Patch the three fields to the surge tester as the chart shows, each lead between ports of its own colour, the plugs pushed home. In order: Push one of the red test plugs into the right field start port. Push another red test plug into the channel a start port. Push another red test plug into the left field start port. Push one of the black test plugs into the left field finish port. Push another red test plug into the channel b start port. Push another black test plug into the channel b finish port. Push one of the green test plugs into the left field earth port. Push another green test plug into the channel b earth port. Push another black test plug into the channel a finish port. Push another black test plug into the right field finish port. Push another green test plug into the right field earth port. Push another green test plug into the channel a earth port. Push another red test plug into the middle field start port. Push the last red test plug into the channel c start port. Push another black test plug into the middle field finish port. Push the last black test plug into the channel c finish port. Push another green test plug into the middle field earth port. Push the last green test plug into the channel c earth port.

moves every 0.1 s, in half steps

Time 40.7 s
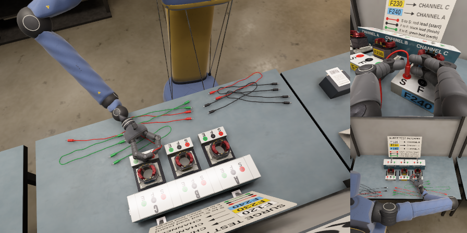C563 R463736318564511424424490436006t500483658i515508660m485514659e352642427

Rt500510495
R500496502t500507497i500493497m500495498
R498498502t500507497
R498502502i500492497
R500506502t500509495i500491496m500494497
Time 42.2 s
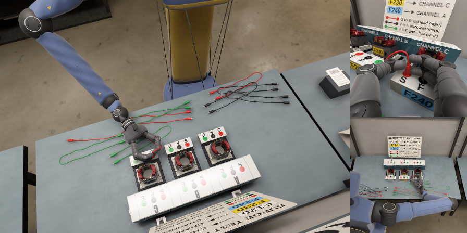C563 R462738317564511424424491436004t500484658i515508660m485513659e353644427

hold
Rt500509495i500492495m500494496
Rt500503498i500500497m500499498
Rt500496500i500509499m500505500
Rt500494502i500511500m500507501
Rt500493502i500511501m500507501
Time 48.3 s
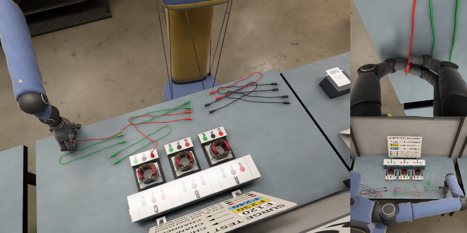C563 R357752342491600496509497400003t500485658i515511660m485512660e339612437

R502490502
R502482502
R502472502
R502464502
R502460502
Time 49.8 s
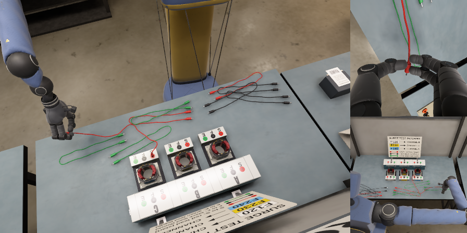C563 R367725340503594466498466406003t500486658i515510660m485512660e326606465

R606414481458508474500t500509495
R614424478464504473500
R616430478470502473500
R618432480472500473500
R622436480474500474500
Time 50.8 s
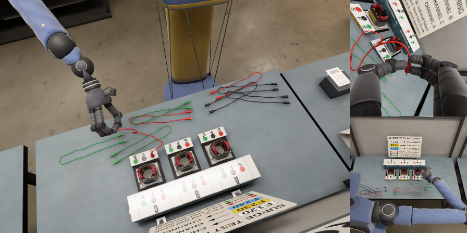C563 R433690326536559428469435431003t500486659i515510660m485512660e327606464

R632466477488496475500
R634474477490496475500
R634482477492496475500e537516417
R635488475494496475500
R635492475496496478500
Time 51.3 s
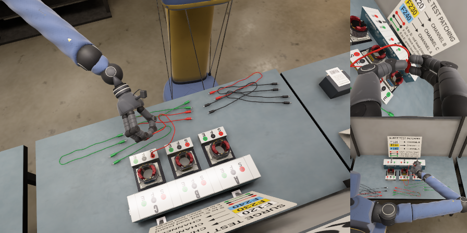C563 R470685318550545426457439434003t500486659i515510660m485512660e336610442

R634504479498496478500
R634508477498498476500e566544409
R634516477498500476500e572548410
R634522477500500476500e580556413
R632528477502502476500e585560417
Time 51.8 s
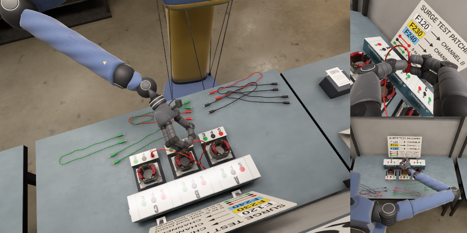C563 R506689311559533427445450433003t500486659i515510660m485512660e355622417

R630532477502504476500e591568423
R630538479502504476500e598578430
R628542479502506474500e604586439
R628546479503510470500e613596445
R624554479503514468500e620604456
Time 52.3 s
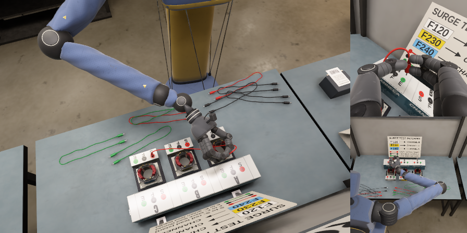C563 R540700304561521424431468435003t500486659i515510660m485512660e382642398

R612562480503516466500e623616472
R592566482503518466500e615616490
R557562489502518472500e590598502
R529548494502514480500e559570509
R510526499501510488500e531540509
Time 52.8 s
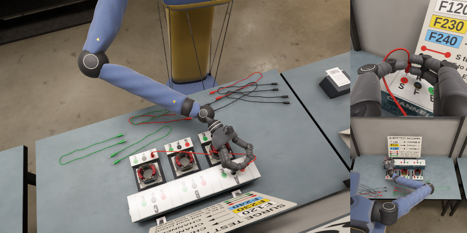C563 R557716300555510417418488445003t500486659i515510660m485512660e408667395

hold
hold
hold
hold
hold
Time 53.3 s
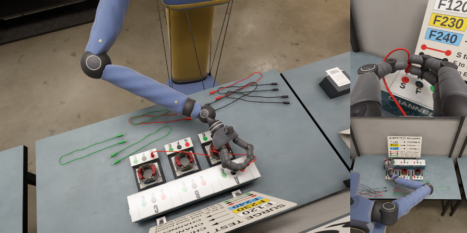C563 R557716300554509416417489446003t500486659i515510660m485512660e410669395

R502508502502500498500t500513492i500490495m500488494
R502518502t500515491i500489494m500487493
R502516502502500498500
R502508502i500489494m500486493
R502506502m500486492
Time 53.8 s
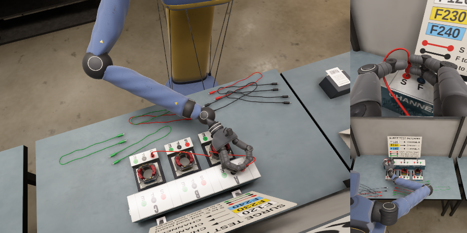C563 R557720300554510416417491445002t500486659i515509659m485512661e410671396

R502506502
R500506502
R500510502
R502514502
R500518504e506504501
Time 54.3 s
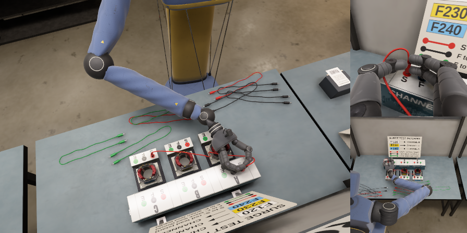C563 R557722300554510416417492446002t500486659i515509660m485512661e411672397

R500518504
R500520502
R500522502
R502518502
hold
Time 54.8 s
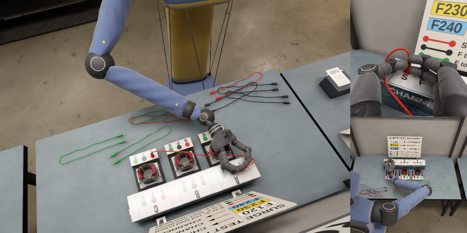C563 R557723300554509416416492446002t500486659i515509659m485511661e412673397

hold
R502510502
R502506504
R502504504
hold
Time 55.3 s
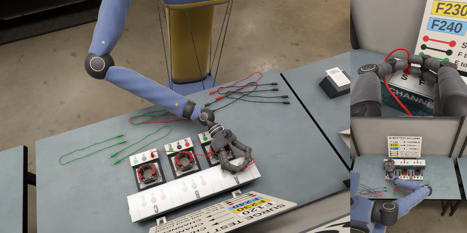C563 R557723300554510416417492446002t500486659i515509659m485511661e411673397

hold
Rt500513491i500491495m500488493
Rt500505496i500499498m500496496
Rt500495499i500508500m500506499
Rt500492500i500511501m500509500
Rt500491501i500511502m500509501
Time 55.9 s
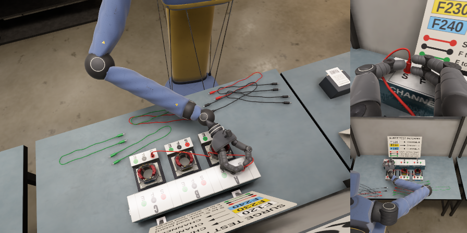C563 R557724300554510416417491445013t500481658i515517659m485516659e412673397

Rt500492501i500506501m500508501
Rm500506500
Rm500505500
R497496506
R495490512m500502501
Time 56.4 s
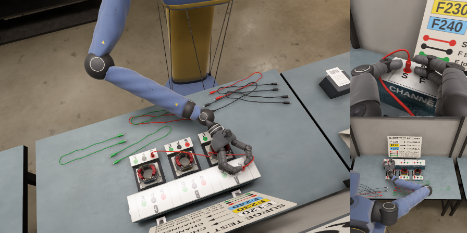C563 R557724301554510416417491446025t500475659i515521660m485524660e411673397

R488482521t500500501m500500501e480490502
R479476530t500501500m500498500e469486505
R465474535m500497500e455484512
R447476536t500501500m500497500e442484519
R433478528t500502500m500498500e434478522
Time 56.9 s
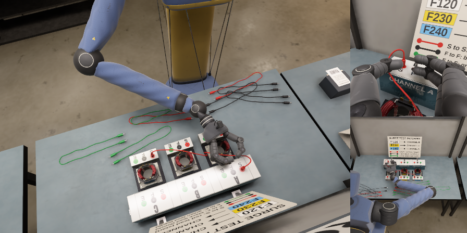C563 R546718308553510416416491446023t500476659i515521660m485521660e401669400

R424480522e430474526
R436460519498496502500e428458522
R464426525497488506500e429436512
R480402540499478514500e419408509
R476400564502468524500e402378516
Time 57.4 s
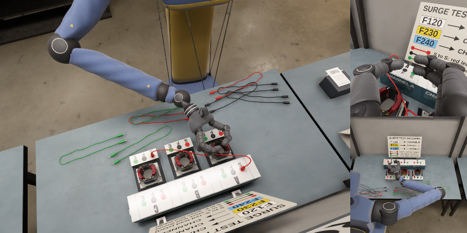C563 R534702316562514422424485437021t500478659i515521660m485521660e381655405

R464432587505462537500e395368529
R455486607510460547500e407376536
R448526616516460552500e425390536
R446538618517460554500e441402531
R448542616517462554500e462412519
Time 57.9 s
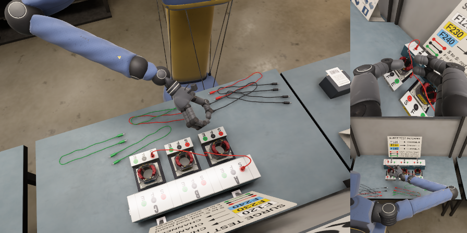C563 R520703346570549449461467414021t500478659i515521660m485521660e359626413

R450542616517462556500e482422504
R450546614515460560500e505426484
R450550612514456565500e534426457
R458550597514458567500e564430427
R467548577512460565500
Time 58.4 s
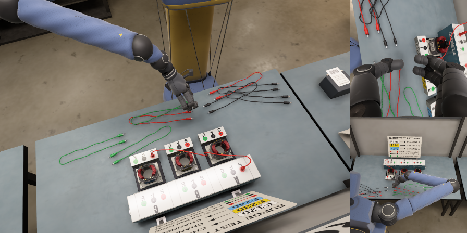C563 R508716373551583475507468406021t500478659i515521660m485521660e362608407

R475546562511462563500e613460401
R482544547509466559500
R489540531507472555500
R494538524508474551500
R498538518506480545500
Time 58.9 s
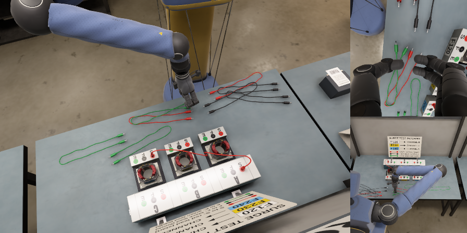C563 R501730386507599492548490413021t500478659i515521660m485521660e394601384

R501536508505486539500
R502522502502492524500
hold
hold
R502498502500500502500
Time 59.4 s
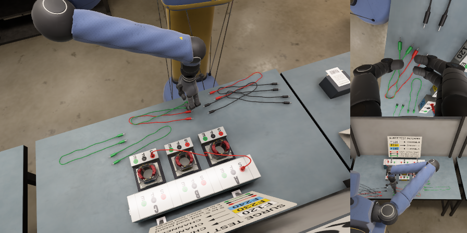C563 R501734386494600494553498415021t500478659i515521660m485521660e411600376

B499506500
B497518500
B495532500
B493543499
B491552499
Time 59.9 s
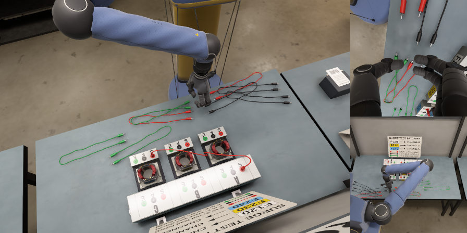C563 R513735390494600494553498415021t500478659i515521660m485521660e426600379

B490557500
R498498502 B489558500
B490553499
B492546499
B494535500
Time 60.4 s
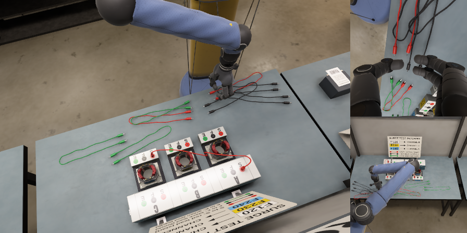C563 R543734400493600494553498415021t500478659i515521660m485521660e451601390

B496522500
hold
hold
hold
hold
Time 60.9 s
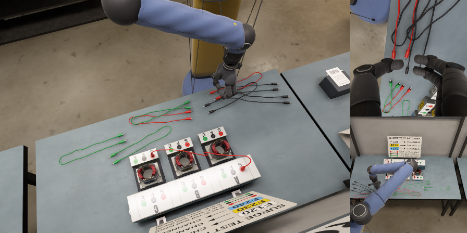C563 R545735401493600494553498415021t500478659i515521660m485521660e456601392

hold
hold
hold
hold
hold
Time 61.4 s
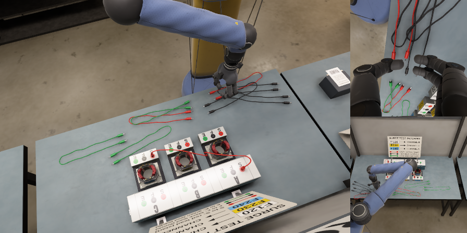C563 R546734402493600494553498415021t500478659i515521660m485521660e457600391

hold
R502500504496512498500
R504508504495524494500
R502532504496528496500
R502554504498526500500
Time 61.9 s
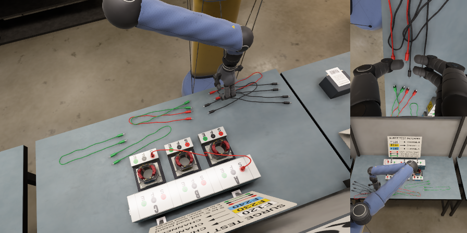C563 R546740402495600492538495408021t500478659i515521660m485521660e455604392

R502550504500516502500e510536497
R502530502502508502500
R502510502
hold
hold
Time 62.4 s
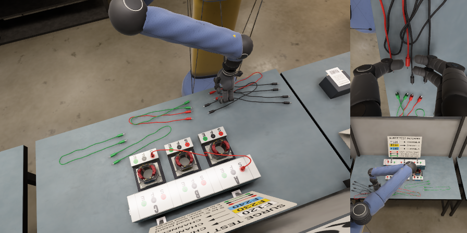C563 R546746402493600494533496406021t500478659i515521660m485521660e458610391

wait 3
R502498502
hold
R502498504
hold
hold
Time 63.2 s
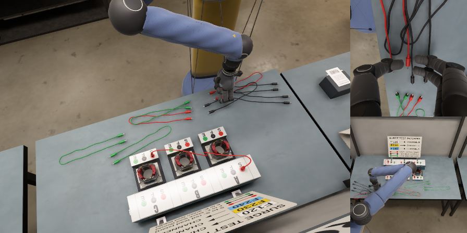C563 R546746402493600494533496406021t500478659i515521660m485521660e458610391

hold
R502510502500498498500i500499500m500499500
R504522502500496496500t500502499i500497499m500497499
R502524502500498496500t500500499i500499499m500499499
R502518500t500503498i500497499m500497499
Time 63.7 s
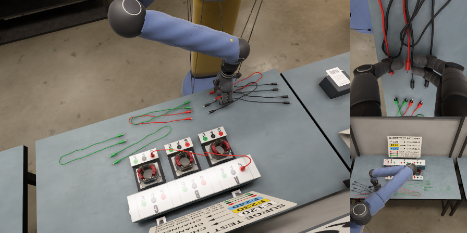C563 R546750402495600494534496406018t500479658i515519659m485519660e456613392

R502512502t500501500i500499500m500499500
R504508504t500503499i500498499m500497499
Rt500505498i500496498m500496498
Rt500505498i500495498m500495498
Rt500503500i500497500m500497500
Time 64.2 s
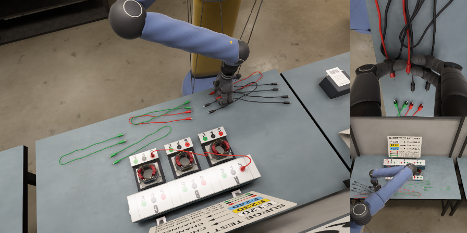C563 R546752402495600494534496406008t500485655i515515658m485514658e456615392

Rt500502500i500497500m500497500
hold
R500492502t500503500i500497500m500497500
R500484502t500504499i500496499m500496499
R502474502t500503499
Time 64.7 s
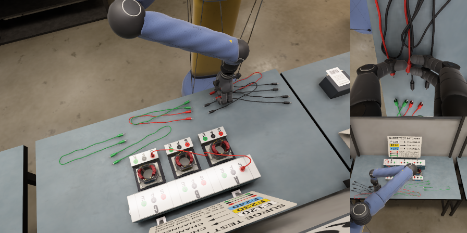C563 R546750402496600494534496406005t500486657i515512659m485514659e456614392

R502466502t500502500i500498500m500497499e494478501
R502460502i500499500e496468500
R502460502e490472501
R502474502t500504499i500498499m500496499
Rt500502499
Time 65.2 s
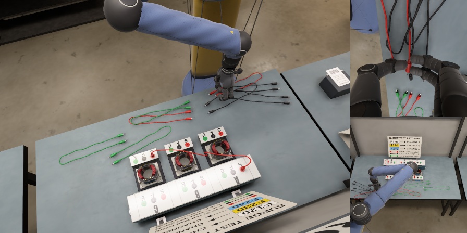C563 R546742402496600494534496406005t500486658i515512659m485514660e455608392

Rt500503499
Rt500504498i500497499m500495498
hold
hold
hold
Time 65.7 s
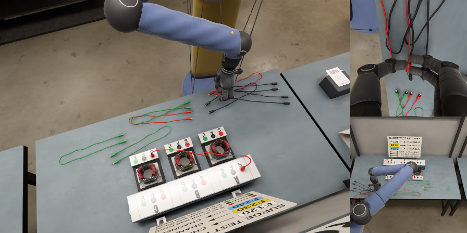C563 R546742402496600494534496406004t500486658i515512659m485513660e455608392

hold
R498482498499508484500
R495470492499518468500t500505498i500496499m500494498e375498556
R485466485499526462500t500506497i500496498m500494497e360496573
R488468479497528460500t500507497i500495498m500493497e359506583
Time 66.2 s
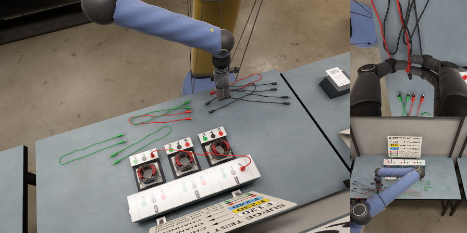C563 R545737399516598492519490402004t500486658i515511660m485513660e436607401

R490470475497530458500t500509496i500494497m500491496e358518595
R490476471496532455500
R487476463494534453500t500509495i500494497
R485480459494538451500
R483480444488542447500e392544621
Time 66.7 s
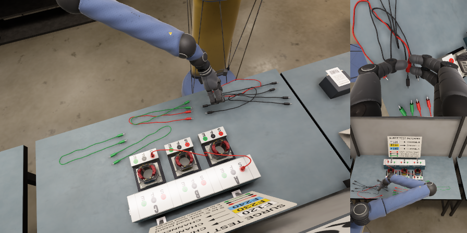C563 R543731388549585478481485403003t500487659i515511660m485513661e404615426

R482478430483546442500
R481476418479544444500
R481478412476542446500
R487480411472542448500e482564545
R491482413470540451500e504572518
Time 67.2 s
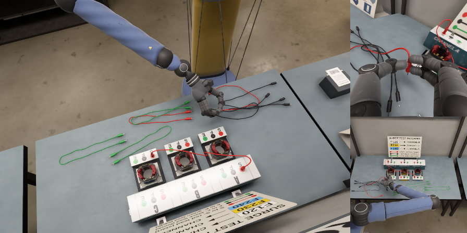C563 R539725367565553446443487419003t500487659i515511660m485513661e391628445

R499488416468538453500e526592498
R506510424469538457500e552616482
R513528439473536462500e570628476
R513536461478528472500e566612479
R509536483485520485500
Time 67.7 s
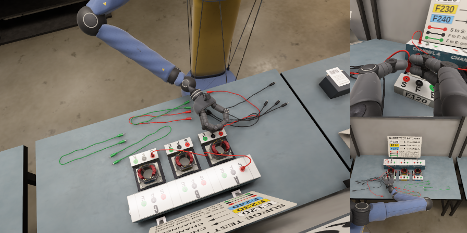C563 R541729347556515419418496443003t500487659i515511660m485513661e403653441

R506522497493512493500
R504506502
hold
Rt500506496i500496497m500492496
hold
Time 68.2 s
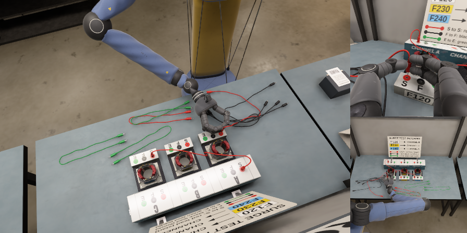C563 R541731347553513416416496446003t500487659i515511660m485513661e407659441

hold
Ri500496498
hold
hold
hold
hold
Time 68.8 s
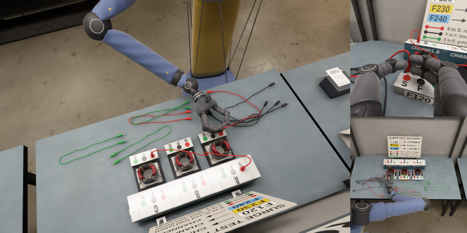C563 R541731347553513416416496446003t500486659i515511660m485513661e407660441

hold
R502502502494500496500t500508496i500495498
R502508502489500491500t500509495i500494497m500490495
R502510502t500510494i500493496
R502506502496500498500
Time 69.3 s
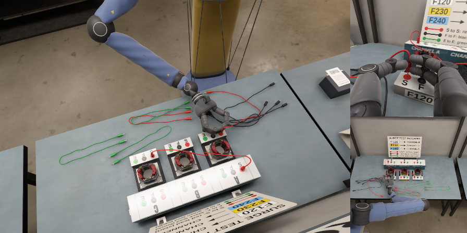C563 R541733347554507416416497446003t500487659i515511660m485513661e409664441

R502504502
R502506504
R500506502
R500506502
R502506502
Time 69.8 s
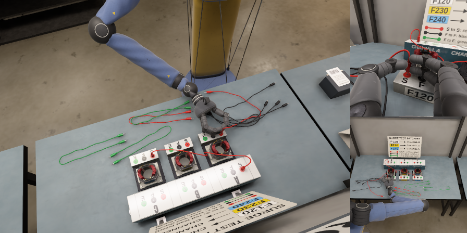C563 R541735347554506416416497446003t500487659i515511660m485513661e410665441

R502508502m500489495
R500510502t500511493i500492495m500488494
R500514504t500513492i500491494m500487493e506504497
R502516502i500490494
R502518502
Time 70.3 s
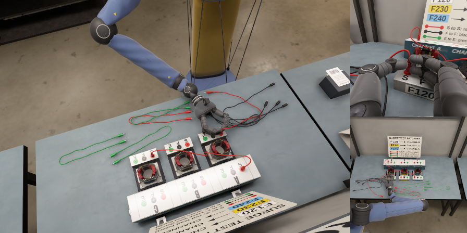C563 R541737347554505416416497446003t500487659i515511660m485513661e411666441

R500520504
R500516502
R500514504502500500500
R500512504
R500506504
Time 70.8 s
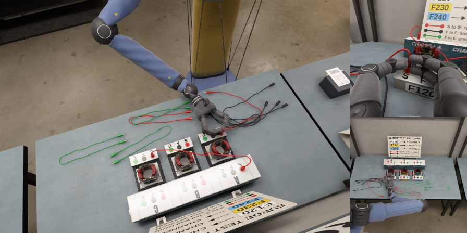C563 R541738347554506416416497446003t500486659i515510660m485513661e412667441

R500502504
R500500504
hold
hold
Rt500507496i500495498m500493497
